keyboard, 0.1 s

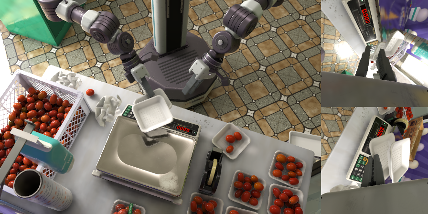R -50 995 511, 46 71 -54, 36 -70 -62, 1. L 72 946 499, -53 75 -40, -60 -66 -45, 22. Camera 1156, -2 90 43, 100 2 0

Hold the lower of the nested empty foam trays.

R> d7 f2 w3 q1 x1 L> a9 r1 s1 k1 l2
